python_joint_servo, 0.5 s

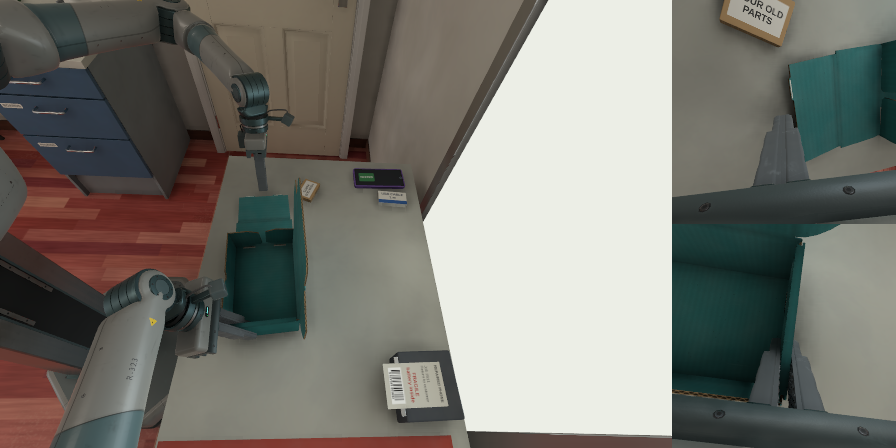R joints 85 32 -113 130 42 -78 101, 536 -110 28, 46 5 -89, 11 -99 1, 9. L joints 64 63 -77 115 85 -71 55, 521 291 37, 3 -30 -95, 11 -95 31, 0. Torso joints 714. Base. Camera 667 -285 713, 7 55 -83, 100 -2 8
right.servo_j([1.487, 0.565, -1.968, 2.264, 0.732, -1.357, 1.771])
right.gripper.move(0.009)
left.servo_j([1.121, 1.103, -1.342, 2.002, 1.491, -1.236, 0.961])
left.gripper.move(0.000)
torso.move(0.714)
base.move(0.000, 0.000, 0.000)

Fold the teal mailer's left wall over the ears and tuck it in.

right.servo_j([1.482, 0.566, -1.970, 2.258, 0.732, -1.348, 1.768])
right.gripper.move(0.007)
left.servo_j([1.028, 1.151, -1.274, 1.971, 1.667, -1.040, 0.795])
